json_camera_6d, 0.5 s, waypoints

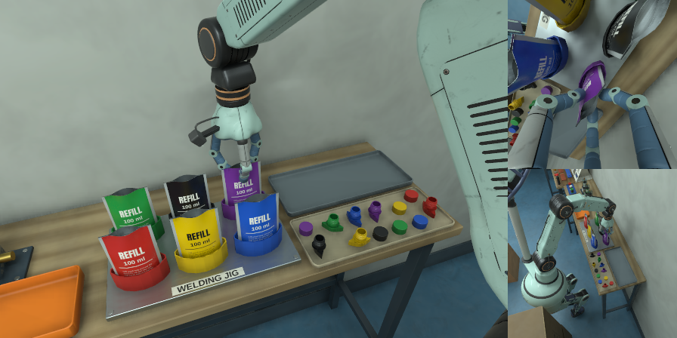R -27 2 661, 6 82 58, -29 -54 79, 24, tips 0 -20 147, 17 10 146, -17 10 146. Camera 523, -4 -79 -61
{"arm": {"position": [-0.027, 0.002, 0.661], "rotation": [-0.954, 0.213, -0.210, -0.294, -0.538, 0.790], "gripper": 0.024, "thumb": [0.000, -0.020, 0.147], "index": [0.017, 0.010, 0.146], "middle": [-0.017, 0.010, 0.146]}}

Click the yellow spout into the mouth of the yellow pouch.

{"arm": {"position": [-0.019, -0.029, 0.632], "rotation": [-0.959, 0.203, -0.197, -0.278, -0.541, 0.794], "gripper": 0.040, "thumb": [0.000, -0.029, 0.146], "index": [0.024, 0.013, 0.146], "middle": [-0.024, 0.014, 0.147]}}
